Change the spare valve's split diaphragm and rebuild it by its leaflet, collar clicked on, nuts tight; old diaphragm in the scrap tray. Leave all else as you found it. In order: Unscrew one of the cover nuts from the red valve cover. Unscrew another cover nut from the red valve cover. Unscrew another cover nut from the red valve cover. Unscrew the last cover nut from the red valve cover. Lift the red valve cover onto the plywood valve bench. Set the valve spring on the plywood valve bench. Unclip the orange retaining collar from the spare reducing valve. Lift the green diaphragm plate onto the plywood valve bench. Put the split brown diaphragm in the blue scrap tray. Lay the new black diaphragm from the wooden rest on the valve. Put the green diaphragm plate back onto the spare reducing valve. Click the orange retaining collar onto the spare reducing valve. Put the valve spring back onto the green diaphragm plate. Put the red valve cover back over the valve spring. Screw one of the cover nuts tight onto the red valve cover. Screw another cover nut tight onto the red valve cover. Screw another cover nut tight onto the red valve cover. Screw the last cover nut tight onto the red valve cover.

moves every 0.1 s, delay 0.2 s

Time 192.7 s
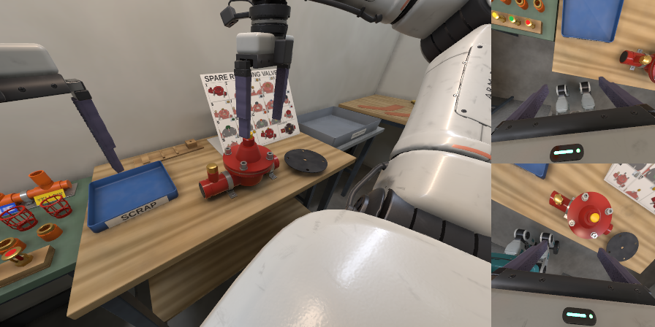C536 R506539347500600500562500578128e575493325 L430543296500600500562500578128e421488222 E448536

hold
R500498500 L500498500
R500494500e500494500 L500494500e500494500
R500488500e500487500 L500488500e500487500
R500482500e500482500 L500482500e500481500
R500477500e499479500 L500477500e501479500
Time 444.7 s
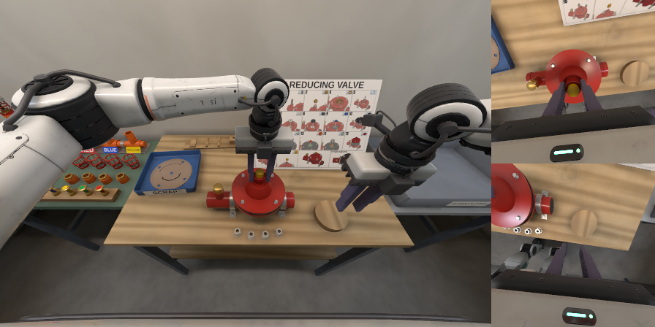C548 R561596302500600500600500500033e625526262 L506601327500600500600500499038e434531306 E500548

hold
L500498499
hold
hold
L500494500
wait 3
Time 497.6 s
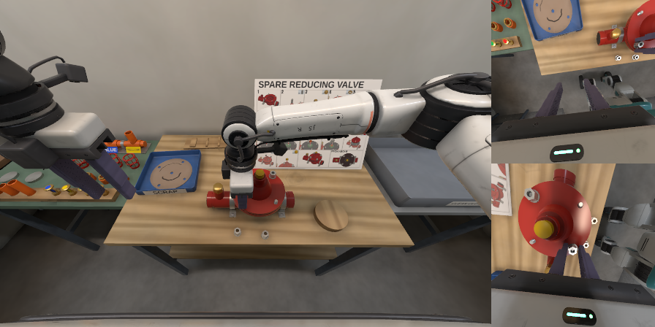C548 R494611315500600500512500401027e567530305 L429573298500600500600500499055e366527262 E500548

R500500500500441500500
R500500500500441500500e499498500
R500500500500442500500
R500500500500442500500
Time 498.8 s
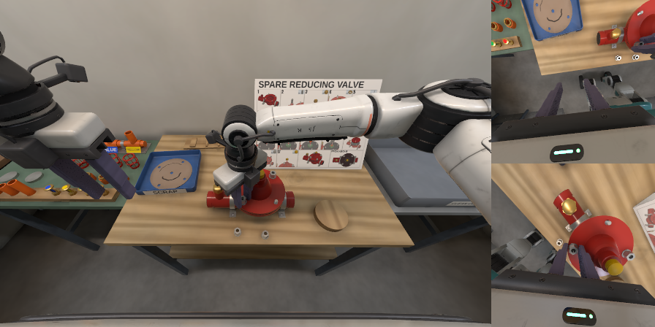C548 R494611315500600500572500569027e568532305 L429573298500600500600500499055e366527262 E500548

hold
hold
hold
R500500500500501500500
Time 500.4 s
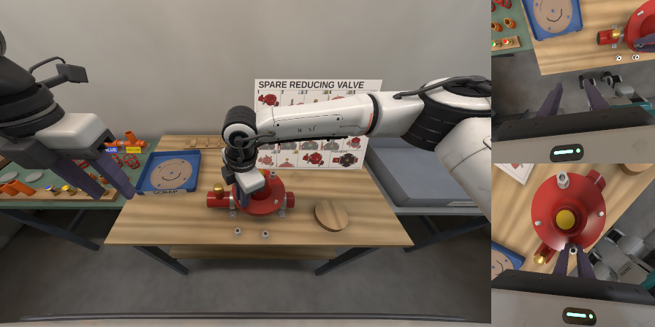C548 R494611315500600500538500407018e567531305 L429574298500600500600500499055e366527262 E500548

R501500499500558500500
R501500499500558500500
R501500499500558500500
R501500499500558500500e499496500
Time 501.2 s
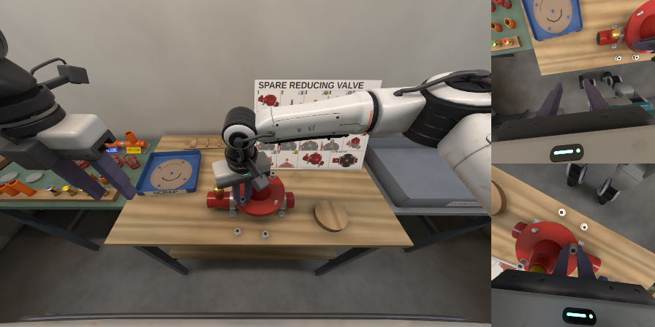C548 R494612315500600500402500480018e567530305 L429574298500600500600500499055e366527262 E500548

R500500498500558500500
R500500498500558500500
R500500498500558500500
R500500498500557500500
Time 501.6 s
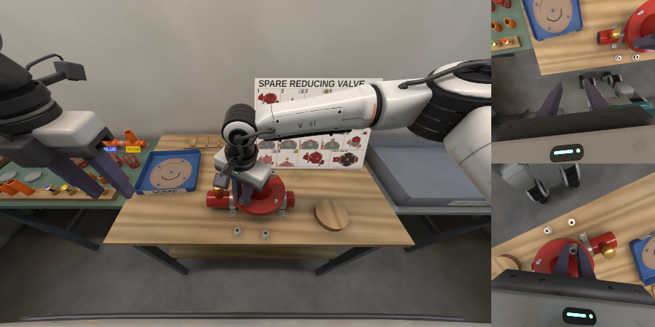C548 R494610315500600500422500562018e567527304 L429573298500600500600500499055e366526262 E500548

R500500499500539500500
R500500499500516500500
hold
hold
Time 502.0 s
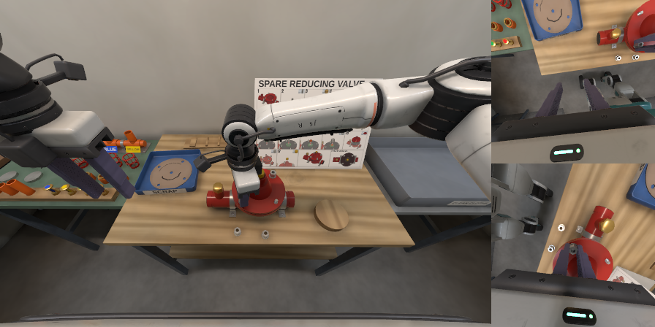C548 R494610315500600500475500597018e566526304 L429573298500600500600500499055e366526262 E500548

R500500499500499500510
R500500499500500500509
R500500499500500500500
hold
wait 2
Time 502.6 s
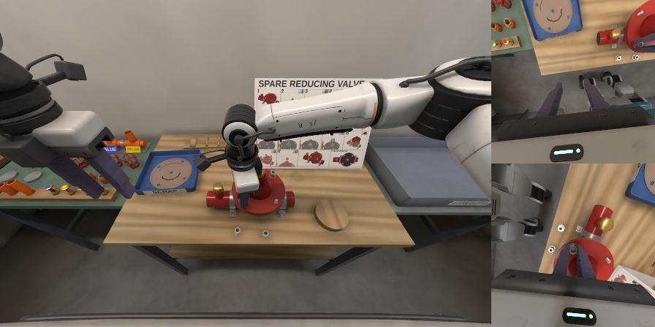C548 R494610315500600500478500598018e566526304 L429573298500600500600500499055e366526262 E500548

R499500500500498500500
R499500500500480500500
R500500500500457500500
R500500500500445500500
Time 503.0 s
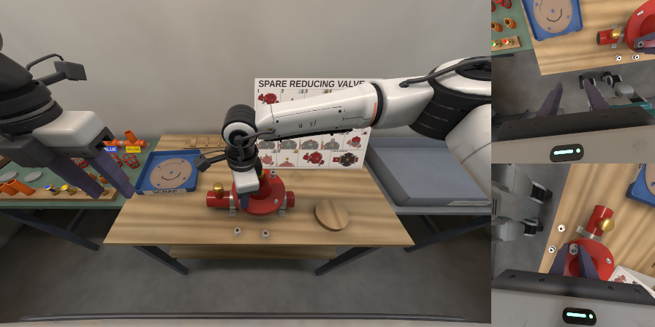C548 R494611315500600500478500598027e566526305 L429573298500600500600500499055e366526262 E500548

R500500500500442500500
R500500500500442500500
R500500501500442500500e502500500
R500500501500442500500
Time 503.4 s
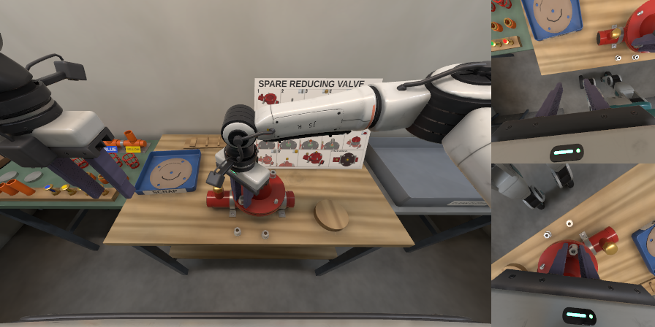C548 R494610314500600500418500557027e566527305 L429573298500600500600500499055e366526262 E500548

R500500500500442500500
R500500499500442500500
R500500500500442500500
R500500500500442500500
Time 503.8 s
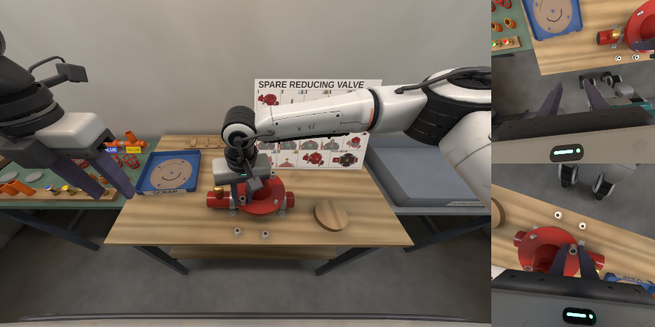C548 R494611315500600500401500484027e567529305 L429573298500600500600500499055e366527262 E500548

R500500500500441500500
R501500500500441500500
R500500500500442500500
R500500500500442500500e500499500
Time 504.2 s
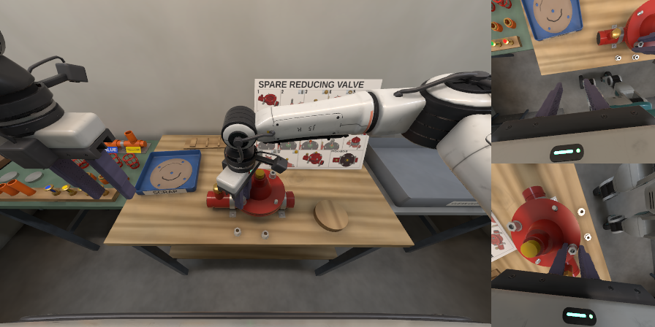C548 R494611314500600500458500409027e567530305 L429573298500600500600500499055e366527262 E500548

R500500500499442500500
R500500500499442500500
R500500500500442500500
R500500500500442500500
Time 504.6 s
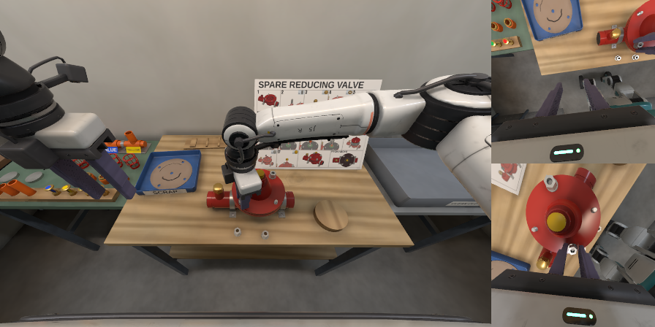C548 R494611315500600500533500406027e567531305 L429574298500600500600500499055e366527262 E500548

R500500500500442500500
R500500500500442500500
R500500500500441500500
R500500500500441500500
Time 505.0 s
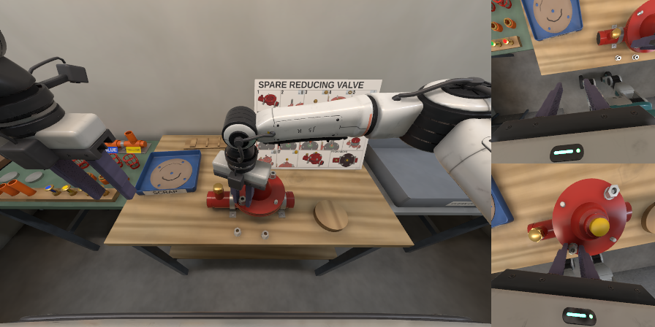C548 R494611315500600500597500474027e567532305 L429574298500600500600500499055e366527262 E500548

R500500500500443500500e499498500
R500500500500462500500
R500500500500485500500
R500500500500497500500
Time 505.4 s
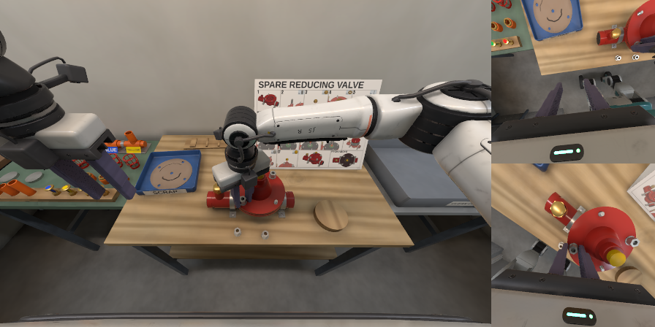C548 R494611315500600500587500549027e568532305 L429574298500600500600500499055e366527262 E500548

hold
R500500500500500500473
hold
hold
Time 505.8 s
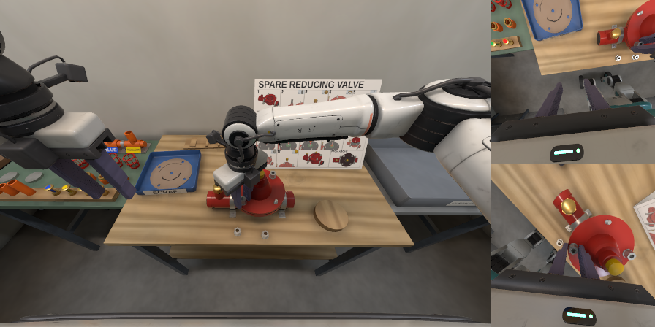C548 R494611315500600500573500568027e568532305 L429573298500600500600500499055e366527262 E500548

hold
R500500500500502500500
R500500500500520500500
R500500500500543500500
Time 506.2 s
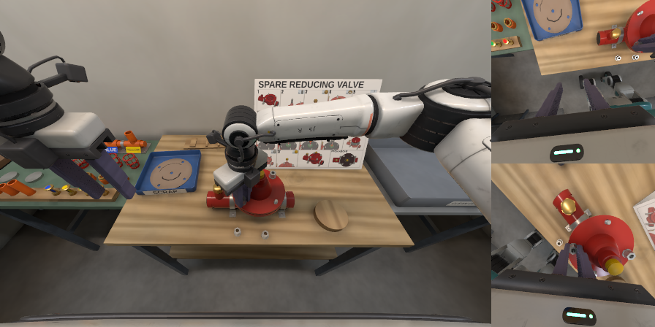C548 R494611315500600500573500568018e568532305 L429573298500600500600500499055e366527262 E500548

R500500500500555500500
R500500500500557500500
R500500500500558500500
R500500500500559500500
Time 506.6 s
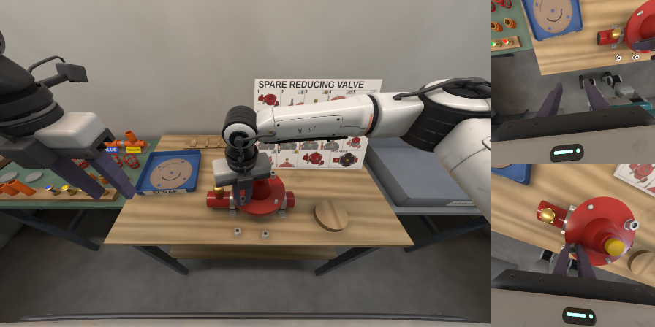C548 R494611315500600500599500511018e568532305 L429573298500600500600500499055e366527262 E500548

R500500500500558500500e499496500
R501500500500558500500
R501500500500558500500
R501500500500559500500
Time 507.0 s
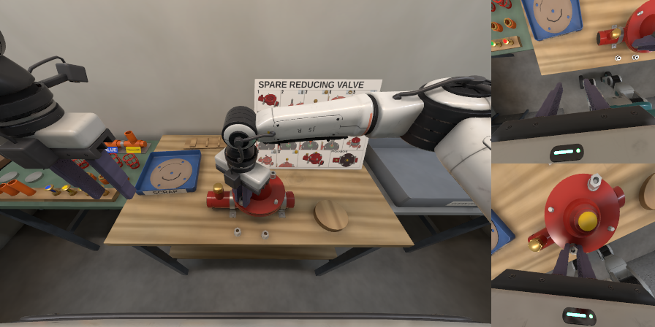C548 R494611315500600500573500432018e567532305 L429574298500600500600500499055e366527262 E500548

R501500499500559500500
R501500499500558500500
R501500499500558500500e498496500
R501500499500558500500
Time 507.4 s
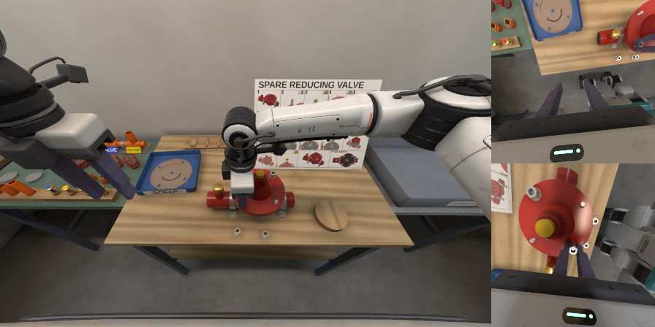C548 R494611315500600500494500400018e567531305 L429574298500600500600500499055e366527262 E500548

R501500499500558500500
R501500499500558500500
R501500498500558500500
R501500498500558500500e499496500
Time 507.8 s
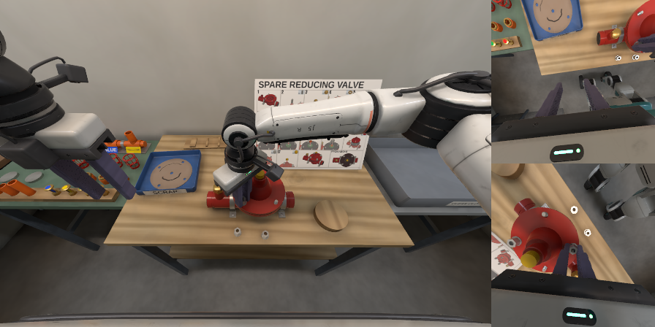C548 R494611315500600500427500432018e567530305 L429574298500600500600500499055e366527262 E500548

R501500498500558500500
R500500498500559500500
R500500498500559500500
R500500498500558500500e500494499
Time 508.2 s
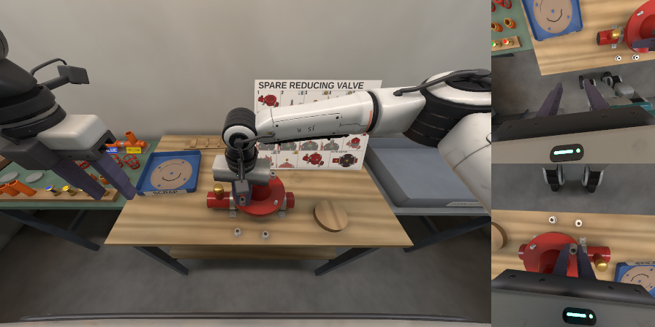C548 R494612315500600500401500512018e567529305 L429574298500600500600500499055e366527262 E500548

R500500498500558500500
R500500498500556500500
R500500498500538500500
R499500499500516500500
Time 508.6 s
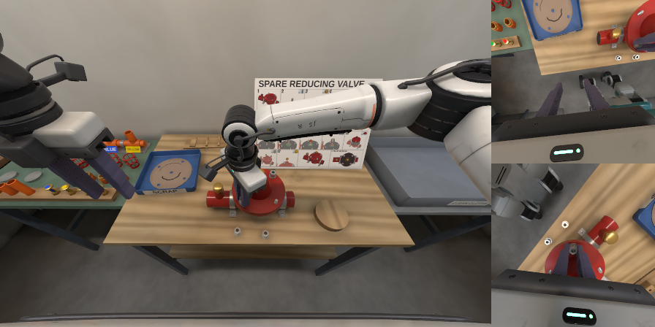C548 R494611315500600500455500589018e566526305 L429573298500600500600500499055e366526262 E500548

hold
hold
R500500499500499500510
R500500499500499500509
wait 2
